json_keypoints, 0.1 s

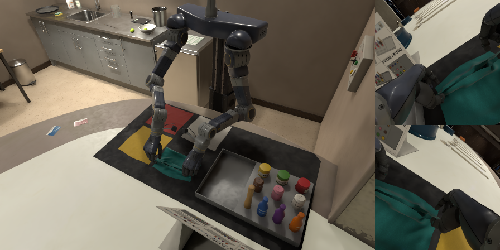R 580 109 38, -1 12 -99, 97 24 3, 11, tips 16 28 123, 16 65 125, 6 43 73, -10 40 65, -21 39 58. L 528 282 38, 5 -11 -99, -98 -22 -2, 16, tips 15 -25 124, 15 -69 125, 6 -43 73, -10 -40 66, -21 -39 60. Base. Camera 1011 797 989, -51 -53 -67, -69 72 -4
{"right": {"points": [580.4, 93.7, 157.0, 564.7, 104.8, 37.5, 594.8, 112.3, 38.3], "thumb": [15.5, 28.1, 123.4], "index": [16.3, 65.0, 124.5], "middle": [6.1, 43.2, 73.4], "ring": [-10.3, 40.3, 65.0], "little": [-21.4, 39.2, 58.3]}, "left": {"points": [522.2, 295.1, 156.7, 510.0, 277.7, 37.2, 545.6, 285.5, 38.0], "thumb": [15.2, -24.7, 123.8], "index": [15.4, -68.9, 124.8], "middle": [6.1, -43.4, 73.4], "ring": [-10.4, -39.8, 65.9], "little": [-21.3, -38.7, 59.5]}, "base": [0.0, 0.0, 0.000]}

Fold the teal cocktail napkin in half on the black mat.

{"right": {"points": [580.4, 93.7, 157.0, 560.3, 103.7, 37.4, 599.2, 113.4, 38.4], "thumb": [15.2, 22.1, 124.7], "index": [15.4, 71.4, 125.7], "middle": [5.8, 43.3, 74.6], "ring": [-10.3, 40.2, 66.2], "little": [-21.2, 39.5, 59.2]}, "left": {"points": [522.4, 295.1, 156.6, 508.1, 277.3, 37.1, 547.8, 286.0, 37.9], "thumb": [15.4, -22.0, 124.0], "index": [15.5, -71.5, 125.0], "middle": [6.1, -43.4, 74.6], "ring": [-10.6, -39.9, 66.0], "little": [-21.0, -38.4, 59.5]}}
